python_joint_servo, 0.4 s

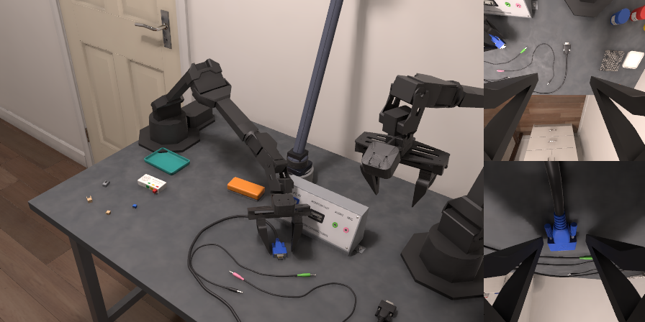R joints 75 47 62 -23 45 44, 276 131 17, 38 37 -85, -68 73 1, 54. L joints 26 -17 90 -5 108 25, 293 372 314, 1 9 -100, -1 100 9, 66. Camera 977 556 844, -65 -50 -57, -61 79 0
right.servo_j([1.312, 0.823, 1.082, -0.394, 0.785, 0.776])
right.gripper.move(0.054)
left.servo_j([0.462, -0.293, 1.578, -0.085, 1.885, 0.442])
left.gripper.move(0.066)

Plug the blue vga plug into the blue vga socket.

right.servo_j([1.312, 0.829, 1.074, -0.400, 0.788, 0.787])
right.gripper.move(0.055)
